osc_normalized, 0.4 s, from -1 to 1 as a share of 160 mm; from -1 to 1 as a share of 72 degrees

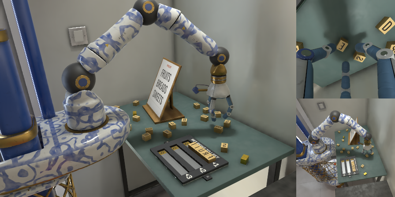R 573 -127 73, -1 -1 -100, 92 39 -1, 44, tips 0 -30 147, 27 15 146, -26 15 147. Base. Camera -68 -804 523, 40 84 -36, 89 -46 -8

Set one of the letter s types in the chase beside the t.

[0.272, 0.079, -0.060, 0.000, 0.003, 0.395, 0.37, 0.000, 0.000, 0.000, 0.000, 0.000, 0.000, 0.000, 0.000, 0.000, 0.000, 0.000, 0.000]
